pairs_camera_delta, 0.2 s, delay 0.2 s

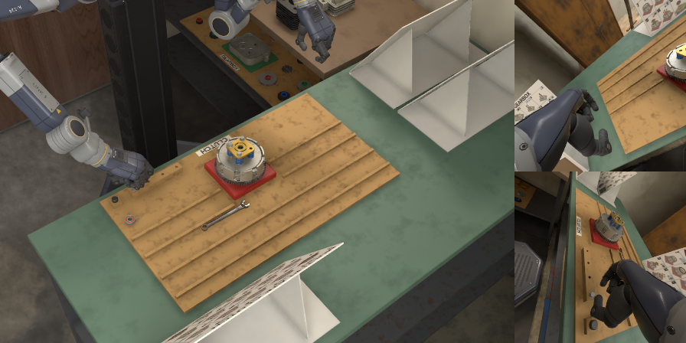R -305 29 1599, 0 64 77, 99 -10 9, 9, tips 18 30 106, 18 64 108, 6 43 74, -10 40 66, -22 39 60. L 141 -302 1705, -3 65 76, -62 -61 50, 24, tips 16 -20 106, 16 -74 108, 6 -44 74, -10 -40 66, -22 -39 59. Base. Camera 1303, 3 -65 -76

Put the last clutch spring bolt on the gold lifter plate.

R: position x=-1 y=+11 z=+15 thumb thumb_x=+0 thumb_y=+0 thumb_z=+0 index index_x=+0 index_y=+0 index_z=+0 middle middle_x=+0 middle_y=+0 middle_z=+0 ring ring_x=+0 ring_y=+0 ring_z=+0 little little_x=+0 little_y=+0 little_z=-1 | L: position x=+0 y=+0 z=+0 grip=+1 thumb thumb_x=+0 thumb_y=+0 thumb_z=+0 index index_x=+0 index_y=+0 index_z=+0 middle middle_x=+0 middle_y=+0 middle_z=+0 ring ring_x=+0 ring_y=+0 ring_z=+0 little little_x=+0 little_y=+0 little_z=+0 | base forward=+0 left=+0 turn_left=+0.0
